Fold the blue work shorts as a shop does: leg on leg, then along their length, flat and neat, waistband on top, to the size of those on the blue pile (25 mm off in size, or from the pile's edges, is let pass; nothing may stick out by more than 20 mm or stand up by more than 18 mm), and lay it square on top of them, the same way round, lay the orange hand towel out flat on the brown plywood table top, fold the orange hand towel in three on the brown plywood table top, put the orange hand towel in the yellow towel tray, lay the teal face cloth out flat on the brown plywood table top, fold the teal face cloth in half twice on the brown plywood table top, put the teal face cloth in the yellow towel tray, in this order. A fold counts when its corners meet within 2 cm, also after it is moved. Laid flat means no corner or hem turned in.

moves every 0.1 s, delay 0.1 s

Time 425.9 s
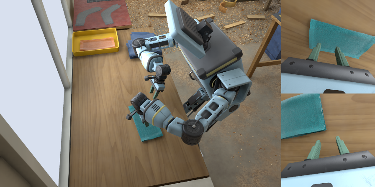C549 R516787496473596490466500594047e497743570 L505781439517598505466501594045e556727389

R493500496499500498500 L483502530499500499500
R493500496499500498500 L484503531499500499500
R493500496498500498500 L484503531499500499500
R492501496 L484505531499500499500
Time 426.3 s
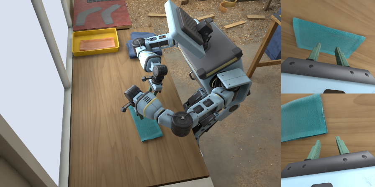C549 R513787494476596489467503594047e497743571 L498782453519598504466503594045e546728401

R492501496499500498500 L484506530499500499503
R493502495499500497500 L484508530498500499500
R492502496498500498500 L485510530498500499500
R492503496498500498500 L486511530499500499500
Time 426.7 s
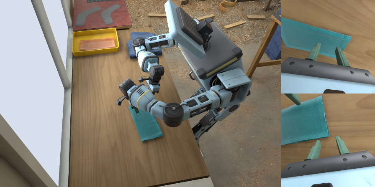C549 R510788492480597487467506594047e497743572 L490785466521598502467506594048e538729416

R492503496499500498500 L486512529499500499500
R494503497499500498500 L489510524
R496502497 L492508518499500500500
R498501499 L496504509
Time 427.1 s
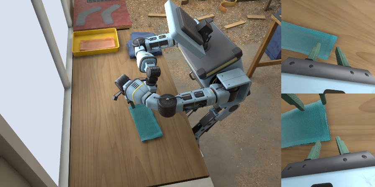C549 R507789491482597485467509594047e497744573 L485790478523597500467508594048e533731431

hold
R500500500
hold
R500501500500500499500
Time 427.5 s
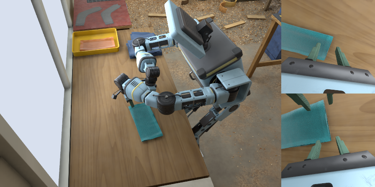C549 R506789490483597484467509594047e497744573 L484791481523597499467509594048e532732435

R499505500500499498500 L500504500499500501500
R499510499500499498500 L500508500
R500512499500499497500 L500511500499500501500
R500512499 L499511499499500501500
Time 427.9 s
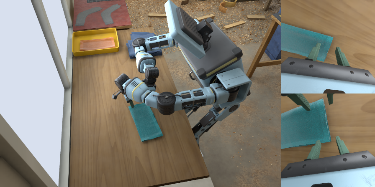C549 R506791490485598484467510594047e497745574 L484792481522598498467509594048e532732435

R500512500500500499500 L500512500
R500511500500500499500 L500511500
R500506500 L500507500
hold
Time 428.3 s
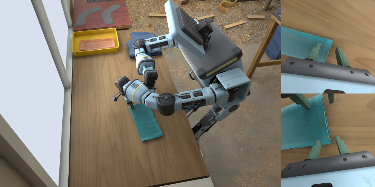C549 R506797490488598484466511593047e498748574 L484797480521598498467510594048e532735435

hold
hold
R500501500 L500501500
R500503500 L501503500
R499505500 L501505500
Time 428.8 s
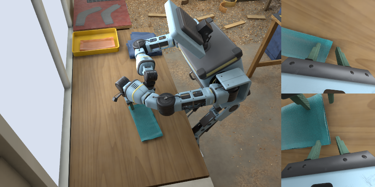C549 R506797490488598484466511593047e498748574 L483798480521598498467510594048e532735435

R499505499 L501505500
R499504499 L501505500
R500504499 L501505500
R500505499 L501506499
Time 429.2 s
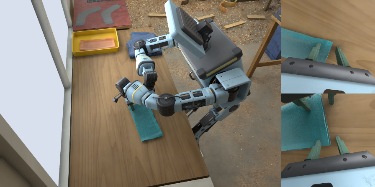C549 R506799490488598484466511593047e498749574 L484800480521598498467510594048e533736435

R500506499
hold
R500505499
hold
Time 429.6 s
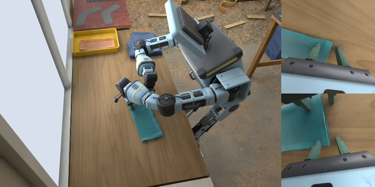C549 R506799490487598485466510594047e499749574 L484800480521598498467509594048e533736435

L501505500
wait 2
R500504499500500500500
R500504499501500500500
R500504499501500500500
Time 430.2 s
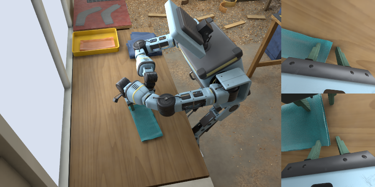C549 R506799490487598486466509594048e498749573 L484800480521598498466509594048e533736435

hold
R499504499
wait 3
R500505499500500500495 L501505499499500499494
R500504497499500500500 L502505497
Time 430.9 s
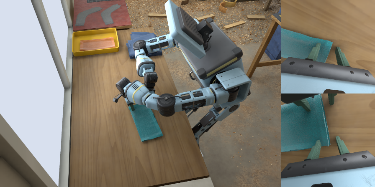C549 R506799490487598487466508594048e498749572 L484800480521598498466509594048e533736435

R501504496498500499491 L502505496499500499493
R501504496 L502504495498500499500
R501504496499500499494 L502504495498500499494
R501504495498500499500 L502504494498500499500
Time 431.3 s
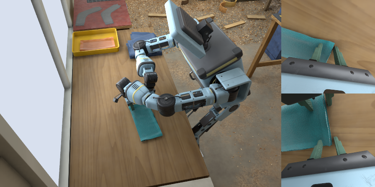C549 R506799489487598485466510594037e498749572 L484800480521598496467511594036e533736435

R501504496498500499493 L502504495498500499494
R501504496498500499500 L502505495497500498500
R501503497498500499493 L502504496496500498494
R501504497497500499500 L502505495496499498500
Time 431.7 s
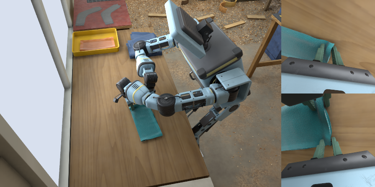C549 R506799487489598482466513593024e499750572 L485800478522597493467514593024e533736435

R501504497496500498494 L502504495495499498494
R501504496495500498500 L502504494494500497500
R501504497495500498495 L501504495495500498494
R501504497496500498500 L502505494
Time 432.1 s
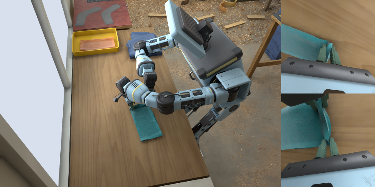C549 R507799486491597476467520592013e499751575 L486800477525596486467522592014e532735438

R501504498498500498495 L502504494499500499494
R501504498499500499495 L501504495499500499494
L501505497499499499495
hold
